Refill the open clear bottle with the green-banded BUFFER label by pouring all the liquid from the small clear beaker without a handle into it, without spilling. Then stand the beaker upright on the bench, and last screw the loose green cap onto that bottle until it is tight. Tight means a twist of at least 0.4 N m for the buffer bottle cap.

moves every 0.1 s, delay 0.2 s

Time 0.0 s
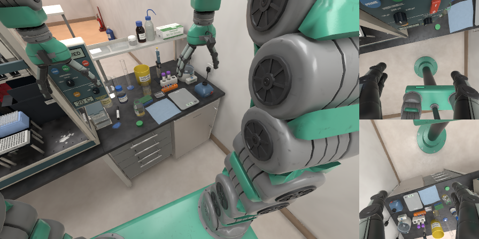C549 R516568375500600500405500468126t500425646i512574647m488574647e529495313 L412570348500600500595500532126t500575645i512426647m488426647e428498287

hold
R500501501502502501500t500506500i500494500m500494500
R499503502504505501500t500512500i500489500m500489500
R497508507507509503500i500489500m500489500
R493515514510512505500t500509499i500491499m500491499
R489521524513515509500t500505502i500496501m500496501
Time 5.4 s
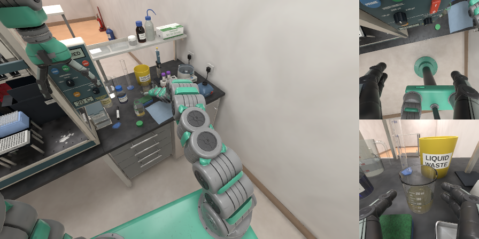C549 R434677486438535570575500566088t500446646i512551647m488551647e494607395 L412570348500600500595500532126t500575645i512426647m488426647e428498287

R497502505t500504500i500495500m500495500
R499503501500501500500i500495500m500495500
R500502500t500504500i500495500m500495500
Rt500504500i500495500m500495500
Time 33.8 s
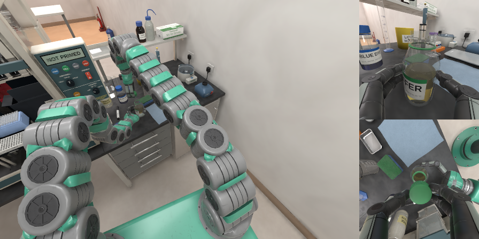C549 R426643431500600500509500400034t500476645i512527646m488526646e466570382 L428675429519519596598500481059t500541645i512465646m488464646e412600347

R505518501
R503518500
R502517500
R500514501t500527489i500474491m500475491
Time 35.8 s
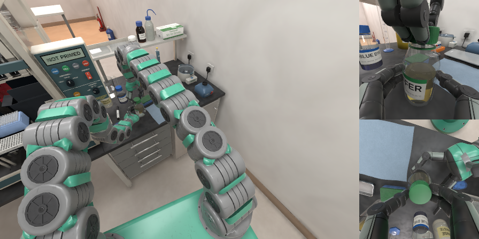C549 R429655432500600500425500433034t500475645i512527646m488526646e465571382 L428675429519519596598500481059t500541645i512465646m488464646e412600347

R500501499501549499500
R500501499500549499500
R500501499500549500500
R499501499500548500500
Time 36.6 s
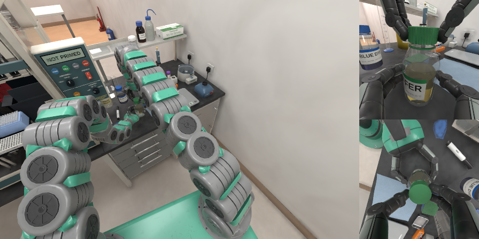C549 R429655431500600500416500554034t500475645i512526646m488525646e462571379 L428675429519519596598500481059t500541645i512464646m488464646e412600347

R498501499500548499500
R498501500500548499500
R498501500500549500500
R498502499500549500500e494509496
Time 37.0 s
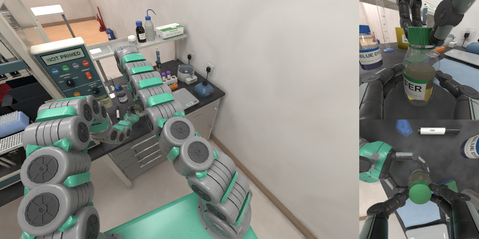C549 R429655431500600500479500598034t500475645i512526646m488525646e459575377 L427675429519519596598500481059t500541645i512464646m488464646e412600347

R498501500500548500500e496504498
R498501501500548500500e498502500
R498501501500549500500e498503500
R498501501500549500500e498503500
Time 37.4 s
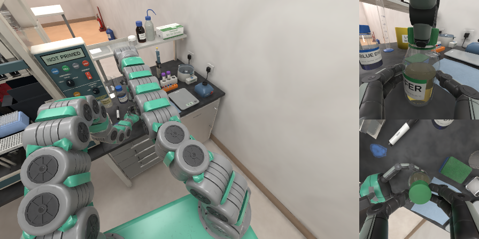C549 R428656431500600500547500589034t500475645i512526646m488525646e458577376 L428675429519519596598500481059t500541645i512464646m488464646e412600347

R498501501500548500500e499500501
R498501501500546500500e498502501
R499501501500542500500e499501501
R499501501501536500500e500500501
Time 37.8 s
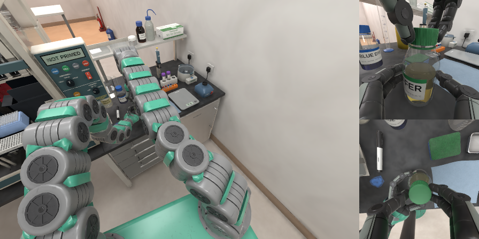C549 R428656431500600500592500539034t500475645i512526646m488525646e457578376 L428675429519519596598500481059t500541645i512464646m488464646e412600347

R499501501500527500500e499501501
R499501501500518500500
R499501501500510500500
Lt500469492i500528492m500527493
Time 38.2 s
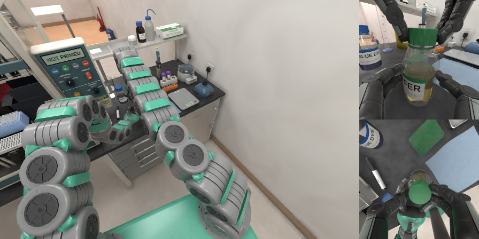C549 R428656431500600500600500502034t500475645i512526646m488525646e457578376 L428675429521519596598500479060t500540645i512464647m488463647e412600347

hold
hold
R499501501500507500500e502497502
R499501501500512500500e503494503
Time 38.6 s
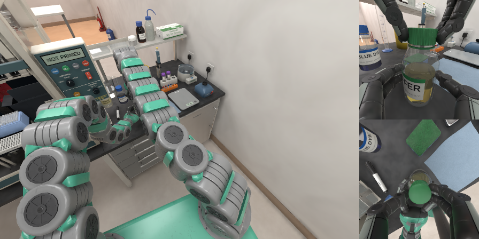C549 R428656431500600500600500499034t500475645i512526646m488525646e457579376 L428675429521519596598500479060t500540645i512464647m488463647e411600347

R500501501500515501500
R500501501500514501500
R500501501500510500500
hold
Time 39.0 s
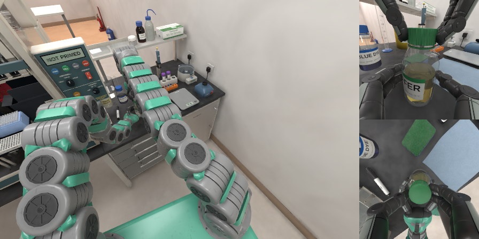C549 R428656431500600500599500484034t500475645i512526646m488525646e458577377 L428675429521519596598500479060t500540645i512464647m488463647e411600347

hold
R500502501t500522492i500481494m500482494 L500501500t500477495i500522495m500521495
R500503501t500508498i500493499m500494499 L500502500t500492499i500507499m500507499
Rt500499500i500501500m500501500 Lt500501500i500499500m500499500
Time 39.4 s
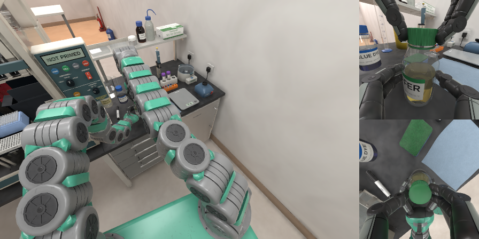C549 R428656431500600500598500482034t500475645i512526646m488525646e458577377 L428675429521519596598500478060t500540645i512464647m488463647e411600347

Rt500499500i500501500m500501500 Lt500501500i500499500m500499500
R499502501t500498500i500502500m500501500 Lt500501500i500498500m500498500
R499500501t500498500i500502500m500501500 L500501500t500501500i500498500m500498500
R499495501t500494500i500506500m500505500 L499500496t500505500i500493500m500493500
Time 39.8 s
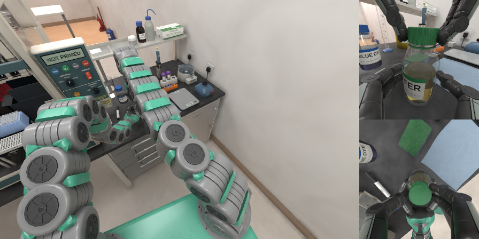C549 R428656431501600500598499479039t500472645i512528646m488528646e458578377 L428676429520519596598500480064t500543645i512462647m488461647e412601347

R500488500t500488500i500511500m500512500 L498498490t500511501i500488500m500489500
R500479500t500487500i500511500m500516500e503487500 L497495483t500513501i500486500m500487500
R501471500m500510500e507479502 L496494476t500508501
R505464498m500504500e509474500 L494491469498500500500t500503500
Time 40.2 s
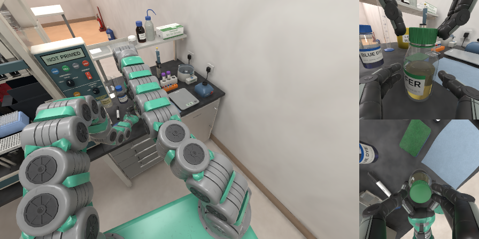C549 R428652431500600500598500479058t500463646i512537647m488538647e458575376 L427675425519519596598500481083t500552646i512452647m488451647e411599345

R510460495i500503500e513468497 L493487465495500501500
R517462491t500493500i500507500m500505500e520460493 L493485463492500502500
R525466489t500488500i500512500m500511500 L493484464490500502500
R528478486i500511500 L493485468491501502500
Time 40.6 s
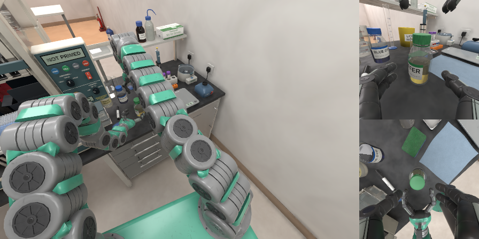C549 R432636429500600500598500479068t500457645i512542647m488543647e464562375 L424671411518526595598500481091t500555646i512446647m488447647e409590337

R527486487 L494487474493501501500e501471482
R522493490 L496490481e502480487
R516496493 L498494486498500500500e500488491
R508498496 L499496493499500500500
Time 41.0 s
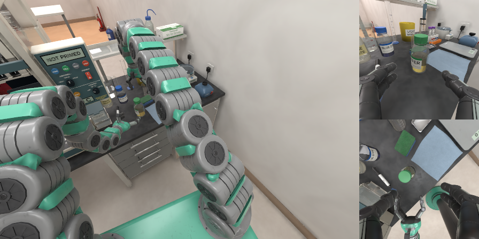C549 R442629424500600500598500479089t500447645i512552647m488553647e474548371 L422665400518535592598500481091t500555646i512446647m488447647e409578330

hold
hold
hold
hold
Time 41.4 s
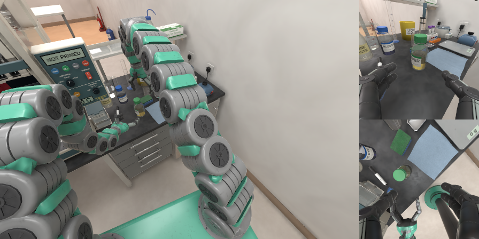C549 R445629423500600500598500479089t500446645i512553647m488553647e476546370 L422665398518536592598500481091t500555646i512446647m488447647e409576328

hold
hold
hold
hold
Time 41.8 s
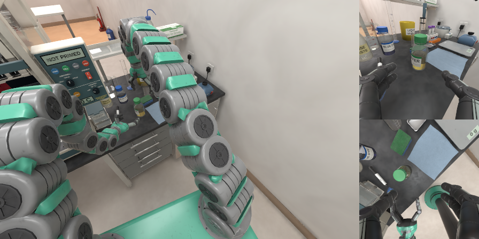C549 R444629423500600500598500479089t500446645i512553647m488553647e476546370 L422664398518536592598500481091t500555646i512446647m488447647e409576328

hold
hold
hold
hold
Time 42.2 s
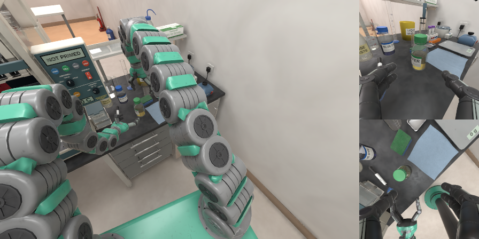C549 R444629423500600500598500479089t500446645i512553647m488553647e476546370 L422664398518536592598500481091t500555646i512446647m488447647e409576328

hold
hold
hold
hold
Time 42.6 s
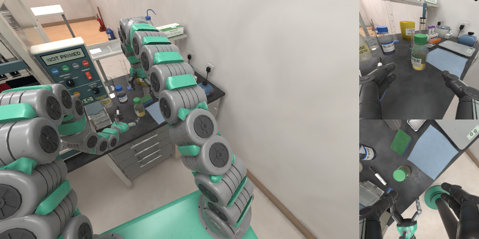C549 R444629423500600500598500479089t500446645i512553647m488553647e476546370 L422664398518536592598500481091t500555646i512446647m488447647e409576328

hold
hold
hold
hold
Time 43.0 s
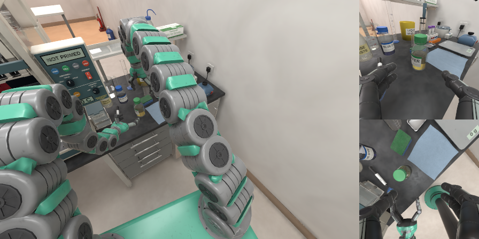C549 R444629423500600500598500479089t500446645i512553647m488553647e476546370 L422664398518536592598500481091t500555646i512446647m488447647e409576328

done
